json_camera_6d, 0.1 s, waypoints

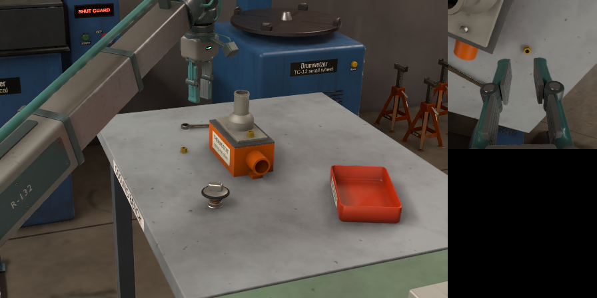R -54 -124 1480, -1 91 40, -66 29 -69, 25. Base. Camera 635, 2 -92 -40
{"arm": {"position": [-0.054, -0.124, 1.480], "rotation": [0.748, 0.277, -0.604, -0.664, 0.294, -0.687], "gripper": 0.025}, "base": [0.000, 0.000, 0.000]}

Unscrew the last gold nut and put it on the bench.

{"arm": {"position": [-0.023, -0.143, 1.450], "rotation": [0.614, 0.325, -0.719, -0.789, 0.231, -0.569], "gripper": 0.025}, "base": [0.000, 0.000, 0.000]}
